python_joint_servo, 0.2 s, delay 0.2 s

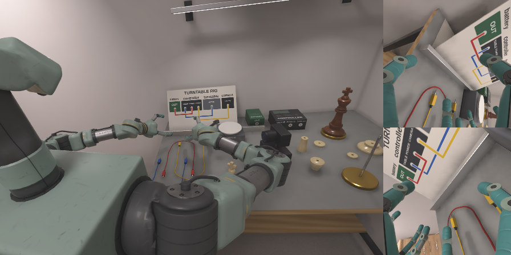R joints 63 34 -77 92 30 -43 -108, 704 -83 98, 81 41 -41, -41 -9 -91, 110, tips 0 -65 147, 54 31 147, -54 31 147. L joints 68 34 -80 93 36 -55 -93, 713 115 101, 83 -26 -49, 51 3 86, 109, tips 0 65 147, 53 -31 147, -53 -31 147. Torso joints 330. Base. Camera -116 -290 629, 82 23 -51, 21 -97 -10
right.servo_j([1.103, 0.586, -1.336, 1.608, 0.523, -0.745, -1.877])
right.gripper.move(0.110)
right.move_thumb(0.000, -0.065, 0.147)
right.move_index(0.054, 0.031, 0.147)
right.move_middle(-0.054, 0.031, 0.147)
left.servo_j([1.182, 0.586, -1.393, 1.615, 0.623, -0.962, -1.629])
left.gripper.move(0.109)
left.move_thumb(0.000, 0.065, 0.147)
left.move_index(0.053, -0.031, 0.147)
left.move_middle(-0.053, -0.031, 0.147)
torso.move(0.330)
base.move(0.000, 0.000, 0.000)

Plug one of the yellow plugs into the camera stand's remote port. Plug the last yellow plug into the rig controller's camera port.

right.servo_j([1.255, 0.571, -1.453, 1.603, 0.879, -0.987, -1.877])
right.gripper.move(0.082)
right.move_thumb(0.000, -0.053, 0.147)
right.move_index(0.039, 0.023, 0.147)
right.move_middle(-0.039, 0.022, 0.147)
left.servo_j([1.337, 0.458, -1.463, 1.559, 1.083, -1.306, -1.615])
left.gripper.move(0.079)
left.move_thumb(0.000, 0.053, 0.147)
left.move_index(0.037, -0.021, 0.147)
left.move_middle(-0.037, -0.021, 0.147)
